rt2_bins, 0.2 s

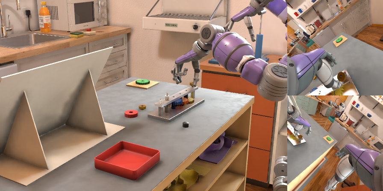R 353 39 215, 0 0 -100, 100 0 0, 96, tips 15 -12 123, 21 106 124, 4 106 125, -13 107 122. L 513 297 80, 1 0 -100, -96 27 -1, 56, tips 10 -12 124, 24 -82 125, 7 -82 125, -10 -40 66. Base. Camera 189 1698 489, 32 -90 -31, -94 -34 -1

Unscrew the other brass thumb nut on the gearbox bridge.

0 128 128 128 128 128 128 0 128 128 128 128 128 128 128 128 128 128 128 128 120 123 128 128 128 128 98 130 128 128 128 128 128 128 128 128 128 128 128 128 128 128
